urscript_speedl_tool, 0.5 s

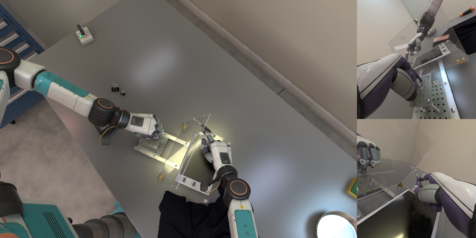R 30 835 209, -44 82 37, 14 -35 93, 0, tips 33 78 94, 30 111 115, 5 29 74, -8 26 68, -19 29 65. L -144 816 245, 32 94 -12, -94 33 9, 0, tips 21 -44 80, 19 -42 115, 6 -36 87, -9 -31 78, -20 -32 71. Camera 886, -7 93 36, 100 8 0

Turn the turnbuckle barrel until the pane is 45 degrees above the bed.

speedl(in_tool([-0.018, 0.052, 0.027, 0.00, 0.00, 0.00]), a=5) # right
rq_move(255) # right
set_thumb([0.000, 0.000, 0.000]) # right
set_index([-0.002, 0.001, 0.000]) # right
set_middle([0.000, 0.000, 0.000]) # right
set_ring([0.000, 0.000, 0.000]) # right
set_little([0.000, 0.000, 0.000]) # right
speedl(in_tool([0.000, 0.000, 0.000, 0.00, 0.00, 0.00]), a=5) # left
rq_move(255) # left
set_thumb([0.000, 0.000, 0.000]) # left
set_index([-0.001, -0.006, 0.003]) # left
set_middle([0.000, 0.000, 0.000]) # left
set_ring([0.000, 0.000, 0.000]) # left
set_little([0.000, 0.000, 0.000]) # left
